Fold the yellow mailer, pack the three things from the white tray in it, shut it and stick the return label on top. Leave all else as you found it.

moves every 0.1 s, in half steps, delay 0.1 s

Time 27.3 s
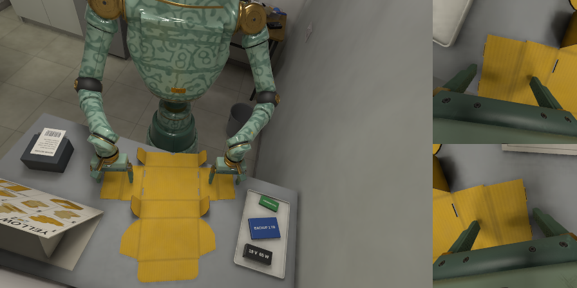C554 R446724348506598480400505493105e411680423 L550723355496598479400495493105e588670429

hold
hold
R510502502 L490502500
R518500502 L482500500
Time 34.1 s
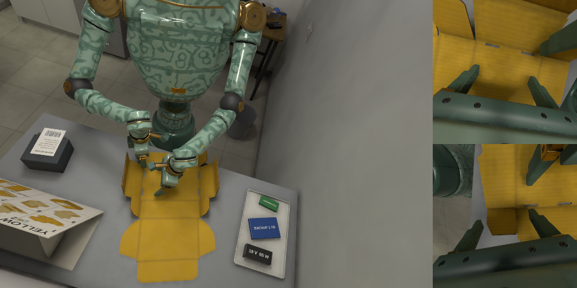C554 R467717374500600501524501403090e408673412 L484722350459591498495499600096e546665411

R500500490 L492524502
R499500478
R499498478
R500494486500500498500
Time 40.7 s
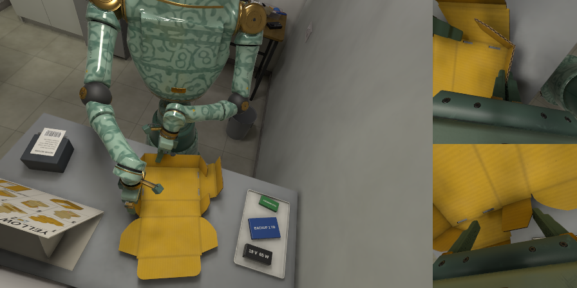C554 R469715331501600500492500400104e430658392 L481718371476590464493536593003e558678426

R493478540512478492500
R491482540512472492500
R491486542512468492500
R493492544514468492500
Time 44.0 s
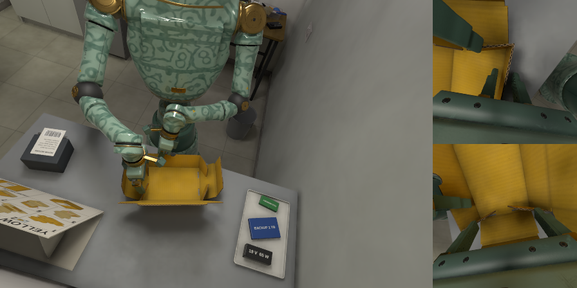C554 R473708348514599503505502400110e420666400 L482717372476591466494534594028e558678426

L550430515506466512494
L570450500508448518500
L582468490511434524495
L588476484511428528500
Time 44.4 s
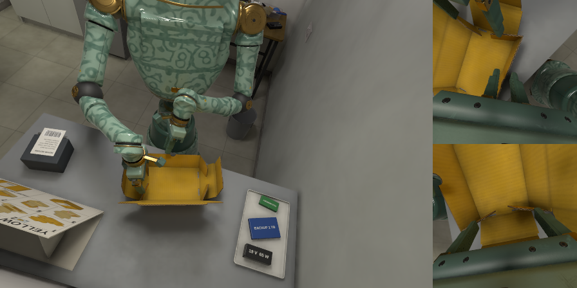C554 R473708348514599503505502400110e420666400 L492702375476590463471529591022e562680430

L590478484511426528495
L590478484511426526500
L590478484511426526496
L590478484511426528500
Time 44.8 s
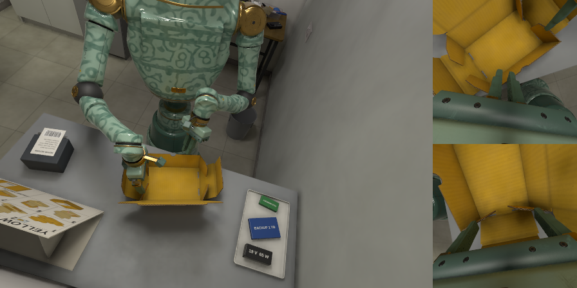C554 R473708348514599503505502400110e420666400 L510697372479589459424512564012e568683439

L590478484511426528495
L594478480513426526500
L591480472515432524500
L585488450514454518500
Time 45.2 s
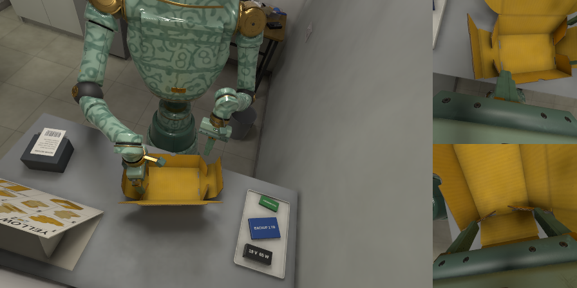C554 R473708348514599503505502400110e420666400 L529692368484588456402491517000e568684444

L574500430516476512500
L564516421518494512500e513470438
L552532427518502514500
L533552455516504516500
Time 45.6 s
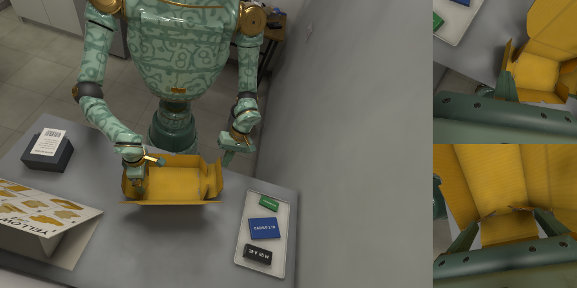C554 R473708348514599503505502400110e420666400 L545692356483592464402479493000e569680435

L514564482512504518500
L504546496506502512500
L500518500
hold
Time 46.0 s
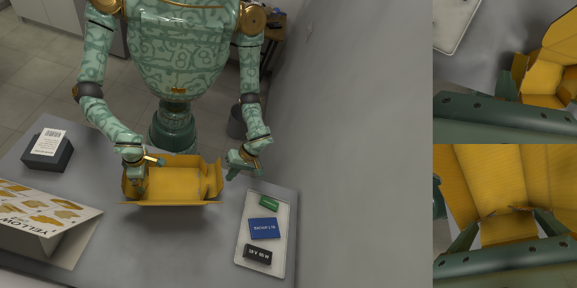C554 R473708348514599503505502400110e420666400 L550703350472592474405469493000e571678431

hold
L480508502502502512500
L460514505507504524500
L444506501506502522500
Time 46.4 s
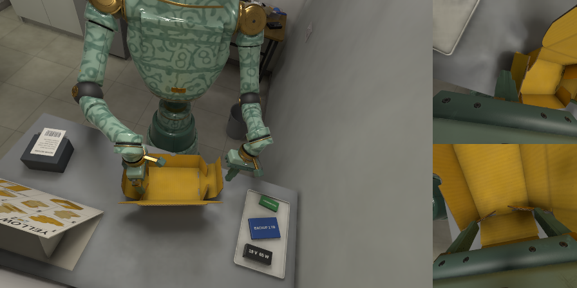C554 R473708348514599503505502400110e420666400 L549703350471592474405468493000e571679432

L436490497502502512500
R498514502500500500500 L434486496500500506500e464504491
L440488495500500506500e464504493
R498516502 L456492497500500506500
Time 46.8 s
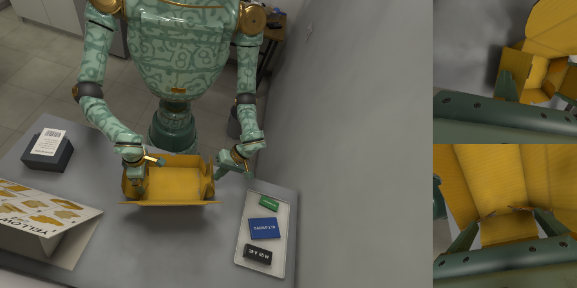C554 R473708348514599503505502400110e420666400 L537704350459588477410456494000e565679430

R498518502500500502490 L474498499
R496522502 L484500498
R496524502500502502485 L484502498500500502510
R494526504 L484504496500500502508
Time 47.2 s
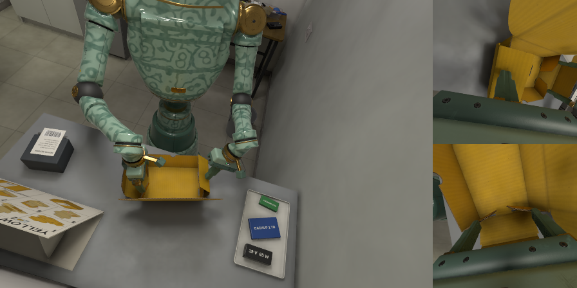C554 R473708347514599502505501400100e420666400 L529702349456587477412454494000e561679429

R494526502500502502485 L484506498
L488506498
R496520502502500502487 L488508498500500498532
R496520502 L484522496494498492500
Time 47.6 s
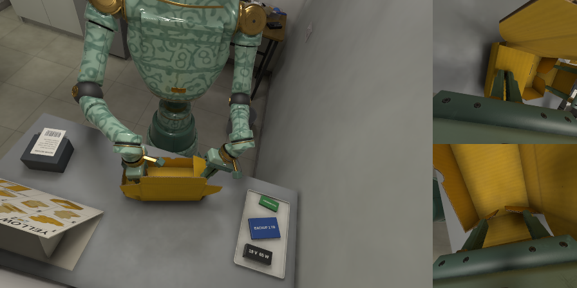C554 R473709348515599501504501400069e419667401 L526703349455586477412453493006e560680429

L480536494488494484525
L484540496483492472500
L488536494481492462500
L494534494479494460500
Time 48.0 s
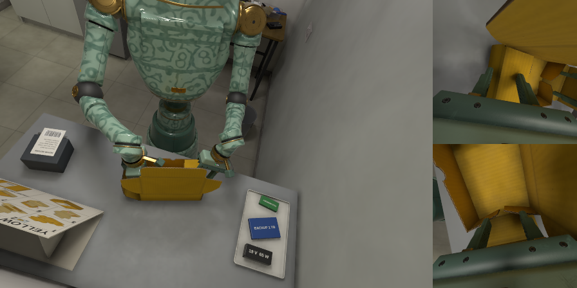C554 R473710348515599501504501400056e419667401 L523709349466589469407463493046e557682433

L498532494477494461496
L506530494475496463500
L512526494475498465492
L520528496475498471500
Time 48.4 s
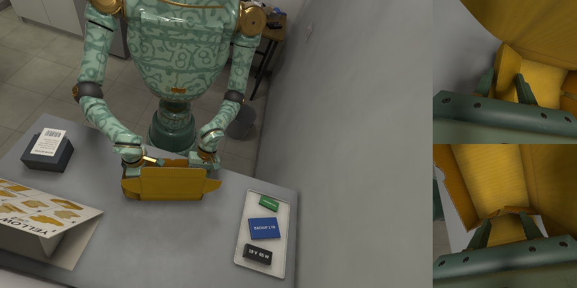C554 R473710348515599501504501400056e419667401 L522715348493588453401489493042e556684437

L524526495477498477489
L518518498488500486500
L516514498496500494486
hold
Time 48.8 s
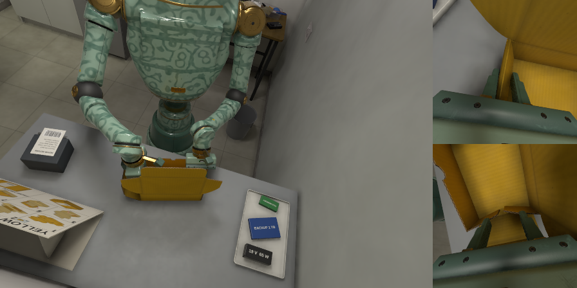C554 R473710348515599501504501400056e419667401 L524719347507580440400504493024e559685441

L510510498498498498500
L508510496498496502500
L506510496500496506493
L506510496500498504500
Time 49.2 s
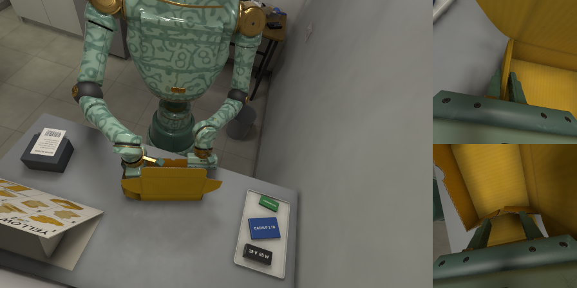C554 R473710348515599501504501400056e419667401 L525719347504579439400500494016e561685442

R500514502502500502500
L504508496
hold
hold
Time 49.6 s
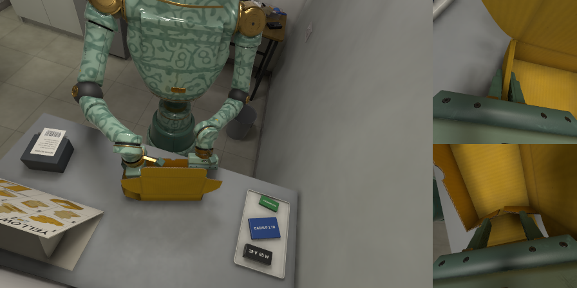C554 R473710348514599501504500400056e419667402 L525719347503578438400498493012e561685442

L502506496502500500496
L502506496
hold
hold
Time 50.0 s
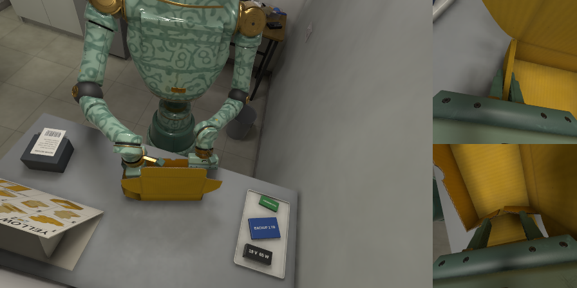C554 R473710348514599501504500400056e419667402 L525719347503579438400499493009e561685442

hold
hold
hold
L500506496502500504505
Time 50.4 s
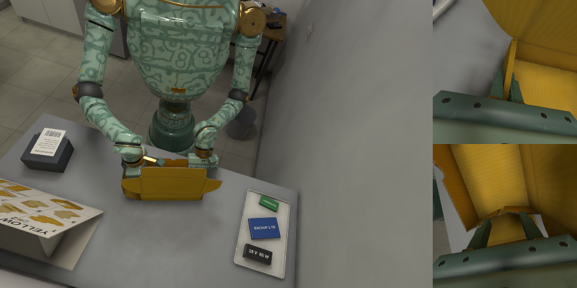C554 R473710348514599501503500400056e419667402 L526720347504579438400499493009e561685442

hold
L500504496502500502497
hold
L502504496500500500500
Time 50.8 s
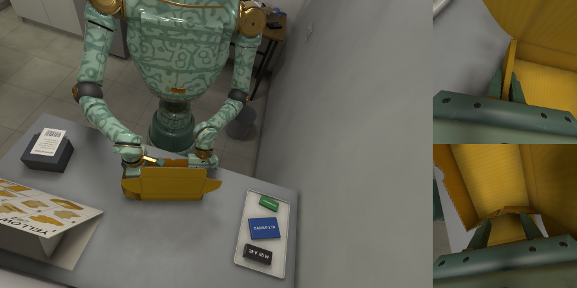C554 R473710348514599501504500400056e419667402 L525720347503579439400498493014e561685442

L502512496500500498500
L504520496500500494500
L504528496502500492500
L506530496502500494500
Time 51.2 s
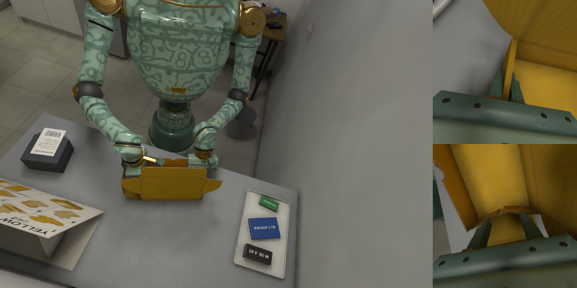C554 R473710348514599501503500400056e419667402 L526720347504579438400500493010e561685442

L504528494500500496500
R500514500 L504526494500500498497
L504524494498502498497
L504524494498502498497
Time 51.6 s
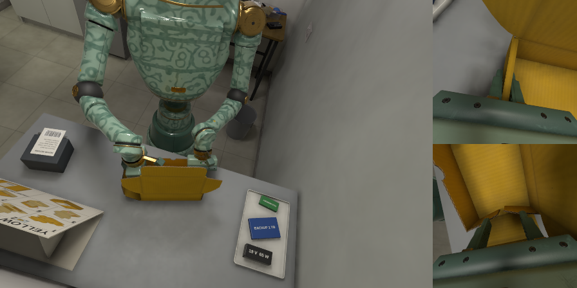C554 R473710348514599501503501400056e419667401 L526722347506579440400502493010e560685441

hold
L504524494498500496497
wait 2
L504524494498500496513
hold
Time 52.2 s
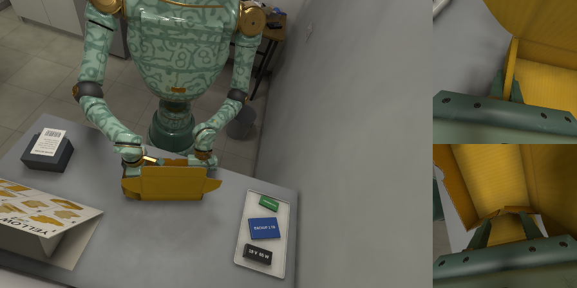C554 R473710348514599501503501400056e419667401 L526722347505579439400501493009e560685441

hold
hold
L504522492496500494500
L506522492496500488500
